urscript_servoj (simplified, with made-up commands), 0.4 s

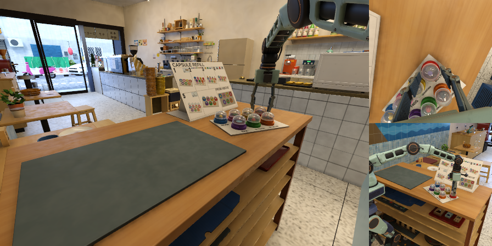R joints 41 65 -22 44 20 73 1, 476 -517 55, 0 -1 -100, -84 -53 0, 61. Torso joints 346. Base. Camera 135 304 272, 69 -63 -35, -67 -74 1
servoj([0.7199, 1.1370, -0.3793, 0.7660, 0.3529, 1.2802, 0.0172])
rq_move(142)
set_torso([0.346])
set_base([0.000, 0.000, 0.0000])

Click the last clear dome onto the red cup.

servoj([0.7204, 1.1402, -0.3789, 0.7613, 0.3531, 1.2810, 0.0182])
rq_move(160)
